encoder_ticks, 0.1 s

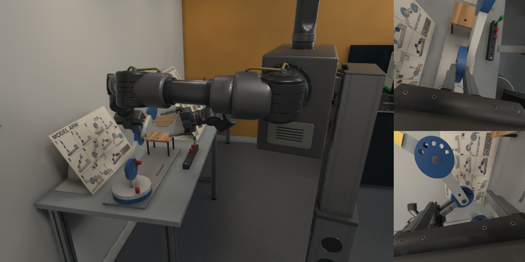R joints 55 33 -101 118 57 -54 -67, 591 -101 247, 93 31 -22, -13 -28 -95, 108. L joints 91 10 -101 59 -49 21 -111, 683 4 243, 12 -56 -82, -98 -21 0, 16. Torso joints 826. Base. Camera -5 895 679, 38 -84 -38, -91 -41 -2
2675,2426,899,3390,2694,1429,1281,108,3081,2165,901,2718,1494,2291,785,16,826,0,0,2048

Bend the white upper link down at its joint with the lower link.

2712,2435,857,3348,2767,1477,995,108,3082,2171,903,2725,1495,2290,785,0,826,0,0,2048
